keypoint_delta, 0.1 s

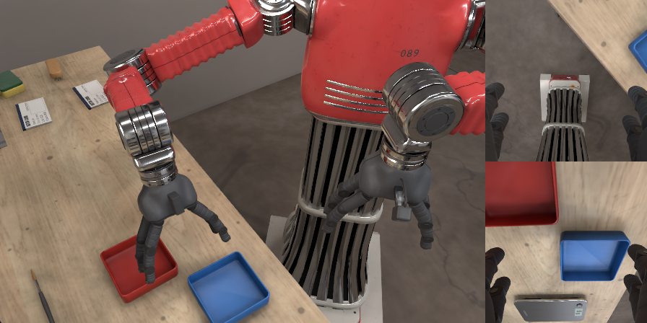R -101 628 423, 20 94 -29, 83 0 56, 126, tips 18 -74 147, 18 74 147, -18 74 146, -18 -74 147. L 211 529 404, 0 100 0, -98 0 20, 126, tips 18 74 147, 18 -74 147, -18 -74 147, -18 74 147. Camera 1625, 0 70 72, 100 0 0

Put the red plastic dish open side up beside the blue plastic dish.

R454505510496503507494504511i500501500m500500500r500500500 L500500500500500501500500501
